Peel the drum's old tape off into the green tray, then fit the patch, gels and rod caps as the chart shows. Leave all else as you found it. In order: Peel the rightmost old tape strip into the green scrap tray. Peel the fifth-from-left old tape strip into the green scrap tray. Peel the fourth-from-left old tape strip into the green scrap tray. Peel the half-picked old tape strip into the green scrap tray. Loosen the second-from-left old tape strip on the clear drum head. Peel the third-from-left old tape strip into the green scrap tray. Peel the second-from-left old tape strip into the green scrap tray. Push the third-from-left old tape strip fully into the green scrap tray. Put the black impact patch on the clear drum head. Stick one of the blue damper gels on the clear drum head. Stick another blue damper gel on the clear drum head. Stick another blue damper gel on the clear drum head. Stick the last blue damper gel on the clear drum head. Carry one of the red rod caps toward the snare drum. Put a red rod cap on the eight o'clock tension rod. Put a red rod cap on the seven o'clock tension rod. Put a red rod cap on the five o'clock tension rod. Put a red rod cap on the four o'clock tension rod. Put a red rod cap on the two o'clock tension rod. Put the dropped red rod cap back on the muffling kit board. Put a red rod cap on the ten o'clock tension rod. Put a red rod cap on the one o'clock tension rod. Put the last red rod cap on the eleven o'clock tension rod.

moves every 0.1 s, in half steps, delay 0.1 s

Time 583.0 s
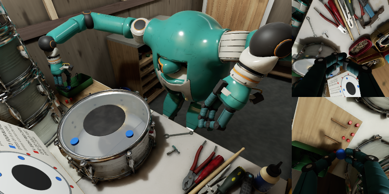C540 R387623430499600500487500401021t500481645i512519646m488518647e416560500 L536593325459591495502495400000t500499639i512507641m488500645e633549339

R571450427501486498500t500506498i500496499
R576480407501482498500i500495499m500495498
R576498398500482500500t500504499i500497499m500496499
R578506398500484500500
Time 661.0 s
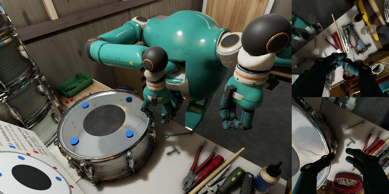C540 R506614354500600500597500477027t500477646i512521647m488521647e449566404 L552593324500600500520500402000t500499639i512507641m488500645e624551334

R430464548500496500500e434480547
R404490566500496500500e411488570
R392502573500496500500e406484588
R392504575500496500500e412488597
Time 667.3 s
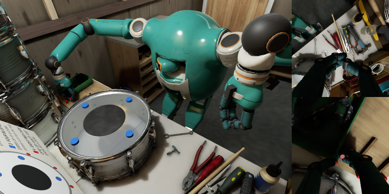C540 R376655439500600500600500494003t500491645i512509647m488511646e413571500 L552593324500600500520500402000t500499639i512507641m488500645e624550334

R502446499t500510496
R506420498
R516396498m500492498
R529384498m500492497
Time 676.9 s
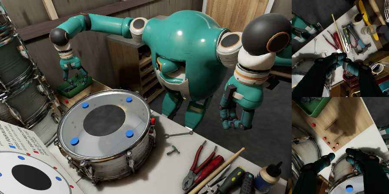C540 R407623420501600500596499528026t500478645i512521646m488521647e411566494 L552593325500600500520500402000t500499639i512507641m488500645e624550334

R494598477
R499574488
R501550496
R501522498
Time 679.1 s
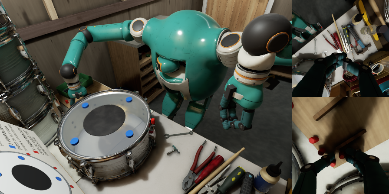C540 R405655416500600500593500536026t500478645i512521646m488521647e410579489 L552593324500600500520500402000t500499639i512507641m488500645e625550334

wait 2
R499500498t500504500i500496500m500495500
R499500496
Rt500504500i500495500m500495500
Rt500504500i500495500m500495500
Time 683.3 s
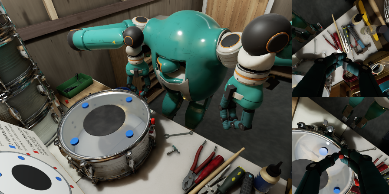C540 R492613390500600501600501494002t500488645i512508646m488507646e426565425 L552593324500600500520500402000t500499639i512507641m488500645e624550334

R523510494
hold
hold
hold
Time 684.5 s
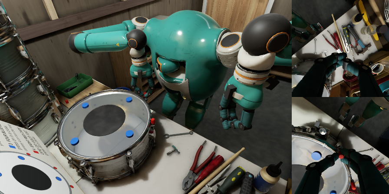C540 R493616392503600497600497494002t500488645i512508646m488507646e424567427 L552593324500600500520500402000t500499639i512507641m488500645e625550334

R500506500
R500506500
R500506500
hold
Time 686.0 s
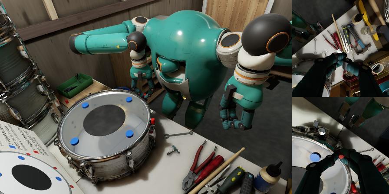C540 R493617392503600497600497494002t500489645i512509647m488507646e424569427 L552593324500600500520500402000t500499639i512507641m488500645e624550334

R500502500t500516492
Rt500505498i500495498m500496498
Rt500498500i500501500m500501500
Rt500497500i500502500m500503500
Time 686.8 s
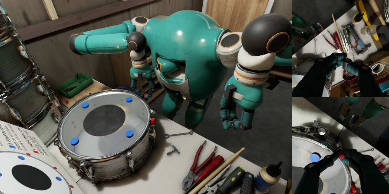C540 R493617392503600497600496494008t500486644i512513647m488510646e424569427 L552593324500600500520500402000t500499639i512507641m488500645e624550334

Rt500486501i500511499m500515500
Rt500490501i500503500m500504500
Ri500499501m500499501
Rt500503501
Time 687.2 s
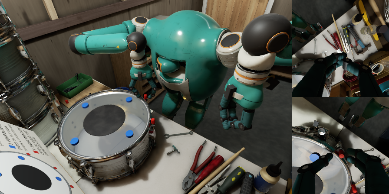C540 R492618392503600497600496494035t500471645i512523646m488523646e424569427 L552593324500600500520500402000t500499639i512507641m488500645e624550334

R500498500t500506500i500498500
R500484500503500503500t500506500
R504470501504500505500
R522474498504500505500
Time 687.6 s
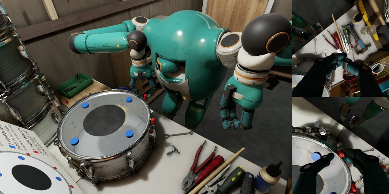C540 R493614392501600499600499494027t500477646i512521647m488521647e425566426 L552593324500600500520500402000t500499639i512507641m488500645e624550334

R536488496
R532502497
R518510499
R506516500
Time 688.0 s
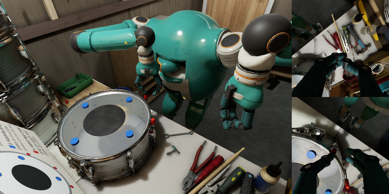C540 R499613392500600500600500494027t500477646i512521647m488521647e429565421 L552593324500600500520500402000t500499639i512507641m488500645e624550334

R500516500
R500516500
hold
hold
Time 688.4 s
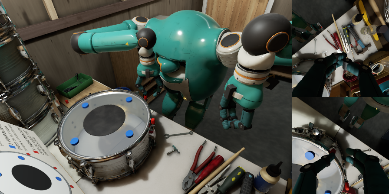C540 R499615392499600499600501494026t500478645i512521647m488521647e430565420 L552593325500600500520500402000t500499639i512507641m488500645e624550334

R500494500
R494476502
R467460507499498498500
R434460518e456478560
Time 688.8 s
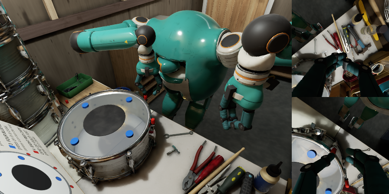C540 R496610392500600500600500495027t500478646i512521647m488521647e428563423 L552593324500600500520500402000t500499639i512507641m488500645e624550334

R402478527500496500500e438492590
R380496533500492500500e431510612
R371506536500492500500e437512627
R371506536500494500500
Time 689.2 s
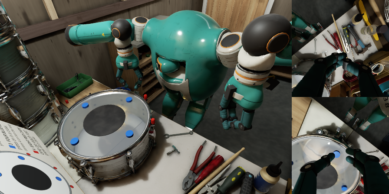C540 R475607398500600500600500498027t500478646i512521647m488521647e417563439 L552593324500600500520500402000t500499639i512507641m488500645e625550334

R373506535501494502500
R373506535501492502500
R373504535501492502500
R373504535501494502500
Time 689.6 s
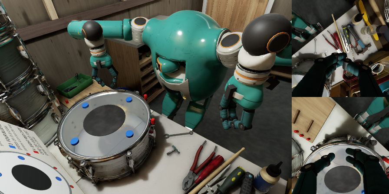C540 R443609407501600500600499504027t500478646i512521647m488521647e409564473 L552593324499600500520500402000t500499639i512507641m488500645e625550334

R373506535501494502500
R372508533501492502500
R374520526501492502500e507494550
R384538515501492502500e505502532
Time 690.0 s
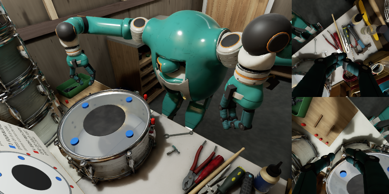C540 R419610414501600500600499508027t500478646i512521647m488521647e410564486 L552593324499600500520500402000t500499639i512507641m488500645e625550334

R413574493
R447604473
R474612468
R491604474
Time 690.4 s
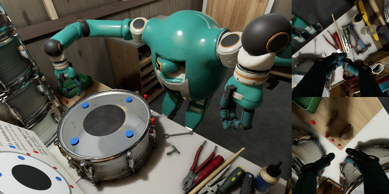C540 R402628412501600501599499511027t500478646i512521647m488521647e410568487 L552593324500600500520500402000t500499639i512507641m488500645e625550334

R498580486
R501554496
R501526498
hold
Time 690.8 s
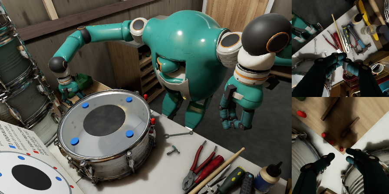C540 R401643409500600500599500511027t500478646i512521647m488521647e409577484 L552593324500600500520500402000t500499639i512507641m488500645e624550334

hold
hold
hold
hold
R499512498500496500500
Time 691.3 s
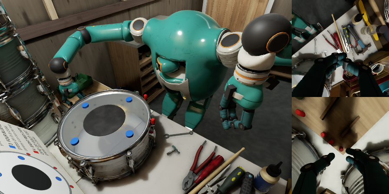C540 R401643409500600500599500511027t500478646i512521647m488521647e409577484 L552593324500600500520500402000t500499639i512507641m488500645e624550334

R499524498500490500500
R499530498500488500500
R499528498500490500500
R501526498500494500500
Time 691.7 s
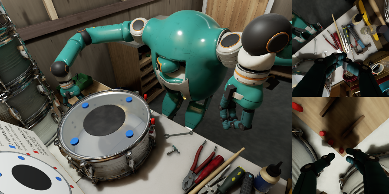C540 R401648409500600500598500518027t500478646i512521647m488521647e409579483 L552593324500600500520500402000t500499639i512507641m488500645e624550334

R502526499
R500524500
R498520501e499502498
R500512500
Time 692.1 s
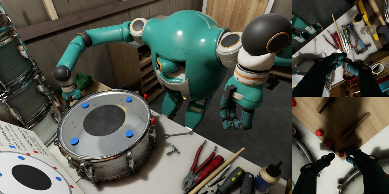C540 R401654408500600500598500520027t500478646i512521647m488521647e409582482 L552593324500600500520500402000t500499639i512507641m488500645e624550334

hold
hold
hold
R499500498t500504500i500496500m500495500
R499500496t500505500i500495500
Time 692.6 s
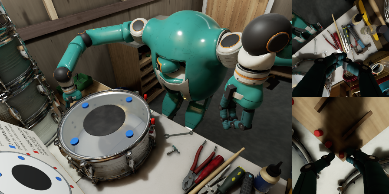C540 R401654408500600500598500520027t500478646i512521647m488521647e409582482 L552593324500600500520500402000t500499639i512507641m488500645e624550334

R499500496t500505500i500495500m500494500
Rt500505500i500495500m500494500
Rt500505500i500495500m500494500
Rt500505500i500495500m500494500
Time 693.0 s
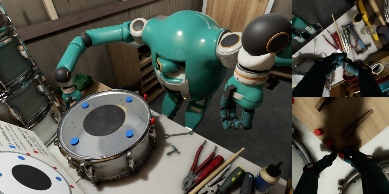C540 R401654408500600500598500520015t500483646i512516647m488515647e409582481 L552593324500600500520500402000t500499639i512507641m488500645e624550334

Rt500505500i500495500m500494500
Rt500505500i500495500m500494500
Rt500501500i500499500m500494500
Rt500504498i500497498m500497498
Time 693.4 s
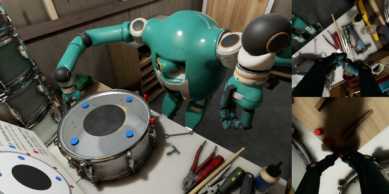C540 R401654408500600500598500520006t500488646i512512647m488509647e409582481 L552593324500600500520500402000t500499639i512507641m488500645e624550334

Rt500508496i500494497m500494496
Rt500511495i500493497m500494496
Rt500508497i500495498m500495498
Rt500507497i500493497m500498499
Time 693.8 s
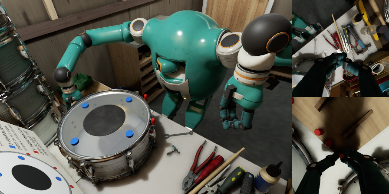C540 R401654408500600500598500520002t500490645i512511646m488506646e409582481 L552593324500600500520500402000t500499639i512507641m488500645e624550334

R500498500
R500482500i500492497
R500462500
R501436504
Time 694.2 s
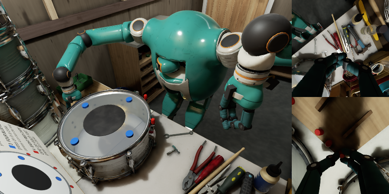C540 R401653408500600500598500520002t500490645i512511646m488506645e409581482 L552593324500600500520500402000t500499639i512507641m488500645e624550334

R504412507
R507392519
R512382528t500507497
R527384530i500491497
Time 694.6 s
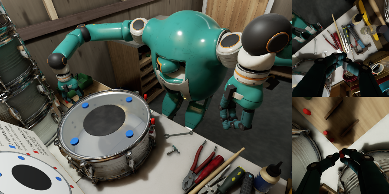C540 R402631411500600500598500520002t500490645i512511646m488506645e410570487 L552593324500600500520500402000t500499639i512507641m488500645e624550334

R545392527t500509496i500490496m500497499e508446523
R576422512499510498500m500496499
R605456498499522498500
R621484487501526498500
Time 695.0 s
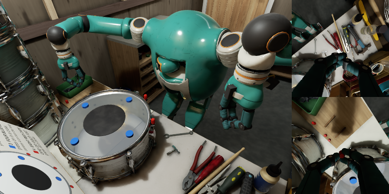C540 R412612415500600499599501517001t500490645i512511646m488506645e411562490 L552593324500600500520500402000t500499639i512507641m488500645e624550334

R626498482502526499500i500489496m500497499
R627504480502524499500
R625504480501522498500
R614506483501520498500e499504419
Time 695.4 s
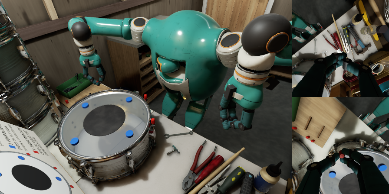C540 R443610411499600500600501496001t500490645i512511647m488506646e409564475 L552593324500600500520500402000t500499639i512507641m488500645e624550334

R598510486499518498500
R570514491499512498500
R545516496t500507497i500490496m500499500
R520512499t500506497i500491496m500500501
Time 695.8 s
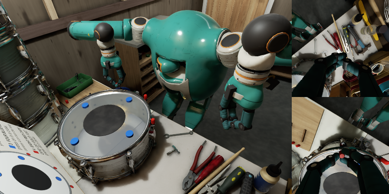C540 R460612409499600500599501485001t500490645i512511647m488505646e410565463 L552593324500600500520500402000t500499639i512507641m488500645e624550334

R506504500m500499500
Rm500500499
Ri500492497
R498500501499500498500
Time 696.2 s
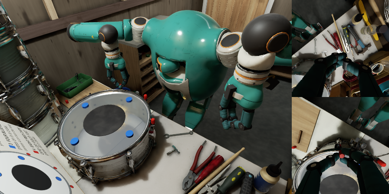C540 R463614409500600500599500485001t500490645i512511646m488505646e410566461 L552593324500600500520500402000t500499639i512507641m488500645e624550334

R495502505501500496500
R493504512500500494500
R490504517500500492500
R490504517501500489500
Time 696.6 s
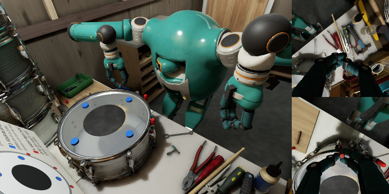C540 R462614410503600500599497485001t500490645i512511647m488506645e410566464 L552593324500600500520500402000t500499639i512507641m488500645e625550334

R495508512
R497508505
R500508500
R500508500t500506498i500491496m500500501
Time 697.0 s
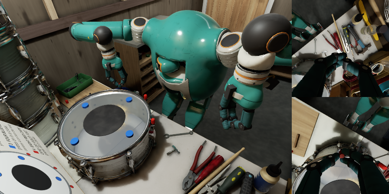C540 R461616413508600501599493485001t500490645i512511647m488506645e409567470 L552593324500600500520500402000t500499639i512507641m488500645e625550334

R500506500
R500506500
hold
hold
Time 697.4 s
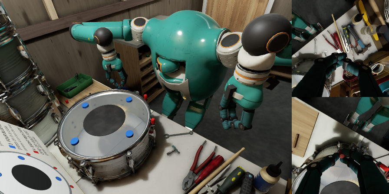C540 R461617413508600501599493485001t500490645i512511646m488506646e409568470 L552593324500600500520500402000t500499639i512507641m488500645e624550334

hold
Rt500511495i500487494m500496499
R500502500i500488495m500495498
Rt500504498i500496498m500499499
Rt500499500i500501500m500502500
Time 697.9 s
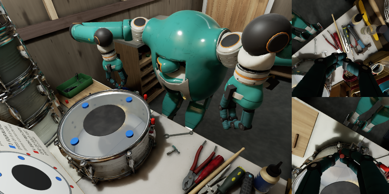C540 R461617413508600501599493485000t500491645i512511646m488505646e409568470 L552593324500600500520500402000t500499639i512507641m488500645e624550334

Rt500497500i500502500m500503500
Rt500496500i500503500m500504500
Rt500495500i500504500m500506501
Rt500491500i500510500m500516501
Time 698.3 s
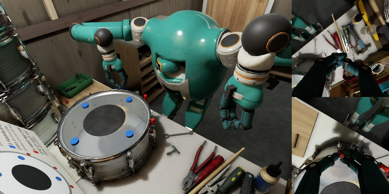C540 R461617413508600501599493485005t500488645i512514647m488507645e409568470 L552593324500600500520500402000t500499639i512507641m488500645e624550334

Ri500511500m500518501
Ri500507500m500512501
Rt500497500i500501500m500503500
Ri500498500
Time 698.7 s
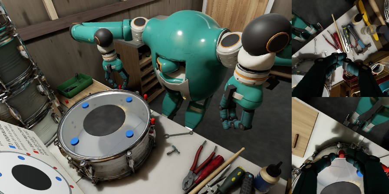C540 R461617413508600501599493485027t500479645i512524647m488523647e409568470 L552593324500600500520500402000t500499639i512507641m488500645e624550334

Ri500497500m500498500
R500498500
R500490500499500504500
R502480501498500509500
R514476498499500511500
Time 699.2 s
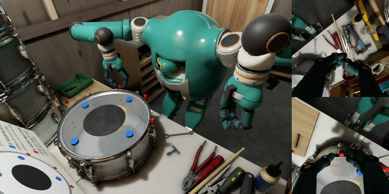C540 R461616413505600500599495485026t500478645i512521647m488521647e409568469 L552593324500600500520500402000t500499639i512507641m488500645e624550334

R524478497500500508500
R530488496
R530498496501500502500
R520508497
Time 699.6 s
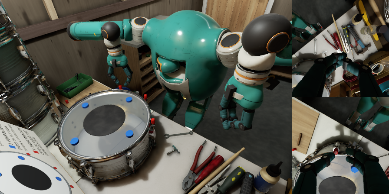C540 R466612412500600500599500485026t500478645i512521647m488521647e410565462 L552593324500600500520500402000t500499639i512507641m488500645e624550334

R508514498
R502516499
R500514500
Rt500499501
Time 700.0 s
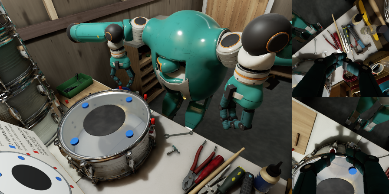C540 R468614412500600500599500485025t500479644i512521647m488521647e410566459 L552593325500600500520500402000t500499639i512507641m488500645e624550334

R500510500
Rt500498502
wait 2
R500492500t500497502
R496474501499502496500
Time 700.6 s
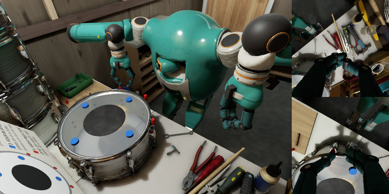C540 R468614412499600500599501485025t500479645i512521647m488521647e410566459 L552593325500600500520500402000t500499639i512507641m488500645e624550334

R474460503499514498500t500500501
R448460508500528500500t500501500
R416476513500544500500t500501499
R392496515500558500500t500501499e497486602
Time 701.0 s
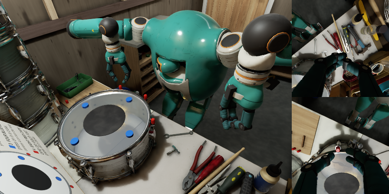C540 R462607413500600500597500474027t500477646i512521647m488521647e410562465 L552593324499600500520500402000t500499639i512507641m488500645e625550334

R382506516500564500500e504486598
R382506516500562500500e508488583
R382506516500562500500e511490570
R382506516501564502500
